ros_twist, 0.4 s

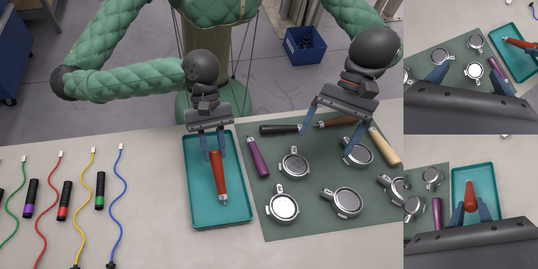R 802 -296 937, 64 -5 -77, -7 -100 0, 29. L 879 -55 995, 40 -46 -79, -76 -65 -1, 92. Camera 1113 -421 1506, -55 16 -82, 31 95 -2

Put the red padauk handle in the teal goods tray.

right_twist: {linear: {x: -0.047, y: 0.005, z: -0.092}, angular: {x: -0.01, y: -0.05, z: 0.00}}
right_gripper: {position: 0.025}
left_twist: {linear: {x: 0.002, y: 0.002, z: 0.001}, angular: {x: 0.00, y: 0.00, z: 0.00}}
left_gripper: {position: 0.092}
